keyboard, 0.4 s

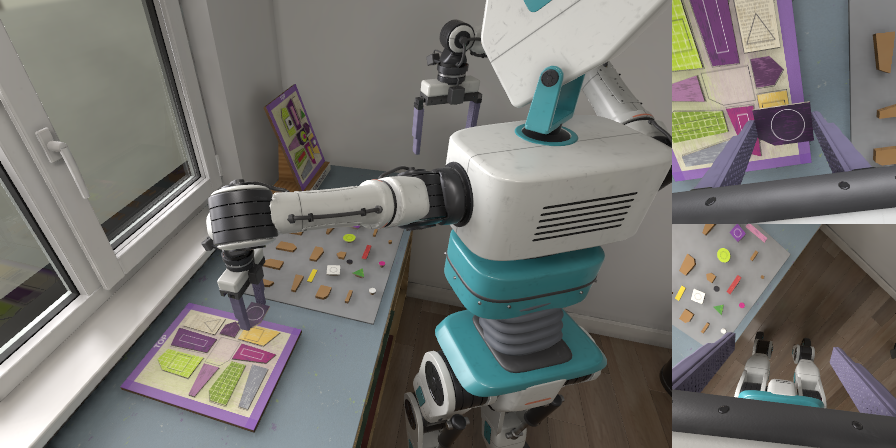R 259 439 935, 0 100 0, 98 0 20, 128. L -235 743 657, 0 100 1, 31 -1 95, 73. Base. Camera 1590, -2 59 81, 100 4 0

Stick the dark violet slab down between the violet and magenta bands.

L> a58 f30 s47 q1 x4
